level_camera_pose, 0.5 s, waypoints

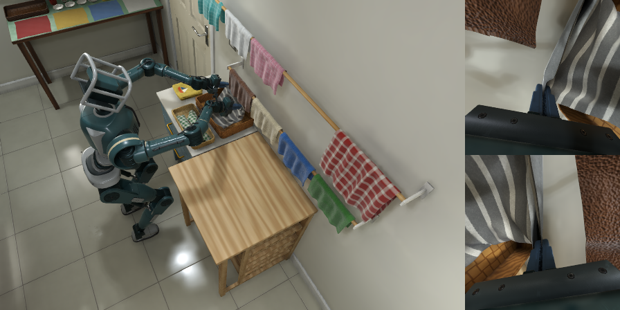R 86 1362 1341, 82 39 43, 33 -92 19, 3. L 8 1336 1499, 81 39 43, -35 92 -18, 4. Base. Camera 1510, 3 81 59, 100 -3 0
R521841585582539543533408519003 L502834625581539543465592482004 B500500500

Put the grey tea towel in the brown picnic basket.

R513857583551579534564438546003 L488856619546583531431556453005
